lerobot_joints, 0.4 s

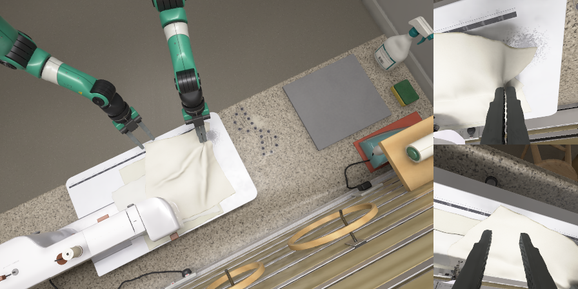R joints -44 -13 79 -24 -39 43, 247 -50 886, 52 14 -84, -27 96 0, 36. L joints -13 -7 83 -2 -46 4, 329 132 912, 49 -8 -87, 17 99 0, 2. Torso joints 522. Base. Camera 571 74 1944, -19 9 -98, 43 90 0
{"right_j1.pos": -43.9, "right_j2.pos": -13.1, "right_j3.pos": 79.4, "right_j4.pos": -24.2, "right_j5.pos": -39.3, "right_j6.pos": 43.2, "right_grip.pos": 45, "left_j1.pos": -12.7, "left_j2.pos": -7.1, "left_j3.pos": 82.9, "left_j4.pos": -2.1, "left_j5.pos": -46.1, "left_j6.pos": 4.2, "left_grip.pos": 2, "t1.pos": 521.7, "forward.pos": 0.0, "left.pos": 0.0, "turn_left.pos": 0.0}

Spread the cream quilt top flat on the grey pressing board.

{"right_j1.pos": -47.9, "right_j2.pos": -12.5, "right_j3.pos": 78.7, "right_j4.pos": -26.1, "right_j5.pos": -40.2, "right_j6.pos": 47.7, "right_grip.pos": 45, "left_j1.pos": -12.7, "left_j2.pos": -7.1, "left_j3.pos": 82.9, "left_j4.pos": -2.0, "left_j5.pos": -46.0, "left_j6.pos": 4.1, "left_grip.pos": 5, "t1.pos": 521.7, "forward.pos": 0.0, "left.pos": 0.3, "turn_left.pos": 0.0}
